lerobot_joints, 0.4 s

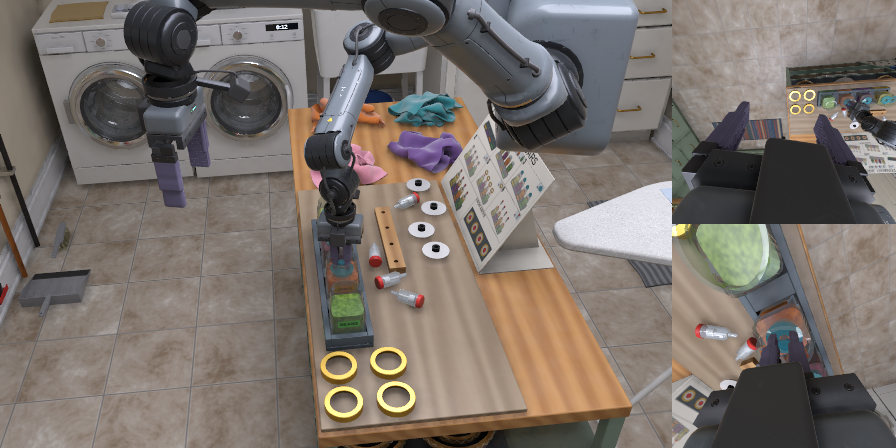R joints 70 7 -110 84 -65 -17 76, 387 -1 125, 0 0 -100, 100 1 0, 16. L joints -34 147 27 78 -78 48 114, 527 418 606, 0 0 -100, 0 -100 0, 94. Torso joints 715. Base. Camera 173 1188 1121, 15 -79 -59, -99 -16 -3
{"right_j1.pos": 70.0, "right_j2.pos": 6.9, "right_j3.pos": -110.3, "right_j4.pos": 83.7, "right_j5.pos": -65.2, "right_j6.pos": -17.3, "right_j7.pos": 76.3, "right_grip.pos": 17, "left_j1.pos": -33.7, "left_j2.pos": 146.7, "left_j3.pos": 27.0, "left_j4.pos": 78.3, "left_j5.pos": -78.0, "left_j6.pos": 47.7, "left_j7.pos": 114.2, "left_grip.pos": 100, "t1.pos": 714.7, "forward.pos": 0.0, "left.pos": 0.0, "turn_left.pos": 0.0}

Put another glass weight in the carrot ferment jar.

{"right_j1.pos": 70.0, "right_j2.pos": 6.9, "right_j3.pos": -110.3, "right_j4.pos": 83.6, "right_j5.pos": -65.2, "right_j6.pos": -17.1, "right_j7.pos": 76.2, "right_grip.pos": 33, "left_j1.pos": -33.6, "left_j2.pos": 146.7, "left_j3.pos": 27.0, "left_j4.pos": 78.3, "left_j5.pos": -78.0, "left_j6.pos": 47.7, "left_j7.pos": 114.2, "left_grip.pos": 100, "t1.pos": 714.6, "forward.pos": -0.1, "left.pos": 0.1, "turn_left.pos": 0.0}
